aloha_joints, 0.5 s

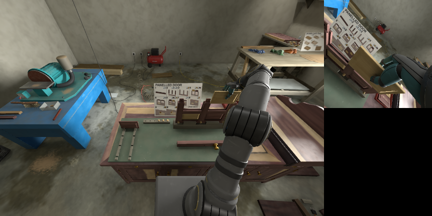R joints 16 27 -23 71 37 61 -47, 541 -218 383, -5 4 -100, 100 3 -5, 11, tips 14 28 104, 19 52 104, 3 52 103. Torso joints 581. Base. Head 0 45. Camera 21 158 806, 71 0 -71, 0 -100 0
[0.281, 0.466, -0.405, 1.238, 0.637, 1.057, -0.825, 0.14, 0.014, 0.028, 0.104, 0.019, 0.052, 0.104, 0.003, 0.052, 0.103, 0.581, 0.000, 0.000, 0.000, 0.001, 0.786]

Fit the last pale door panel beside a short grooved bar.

[0.374, 0.769, -0.388, 0.745, 0.671, 1.200, -0.702, 0.00, 0.015, 0.043, 0.099, 0.019, 0.045, 0.101, 0.003, 0.046, 0.100, 0.581, 0.000, 0.000, 0.000, 0.001, 0.786]
